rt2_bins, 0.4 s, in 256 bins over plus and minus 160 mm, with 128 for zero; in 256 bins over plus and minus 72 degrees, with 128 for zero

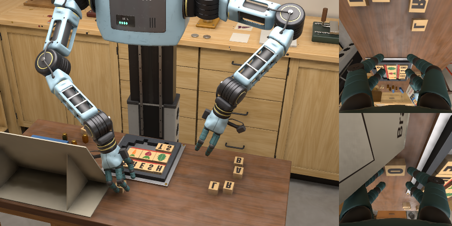R 471 33 33, 1 34 -94, -100 4 0, 47, tips 19 -32 131, 19 32 131, -19 31 131, -19 -31 131. L 349 277 132, -3 -33 -94, 100 -10 0, 47, tips 19 31 131, 19 -32 131, -19 -31 131, -19 31 131. Base. Camera 1584 391 991, -84 -16 -51, -19 98 0

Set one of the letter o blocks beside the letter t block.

0 128 128 128 128 128 128 179 128 135 128 128 122 128 128 122 128 128 135 128 128 128 128 128 128 128 149 128 128 128 128 128 128 128 128 128 128 128 128 128 128 128
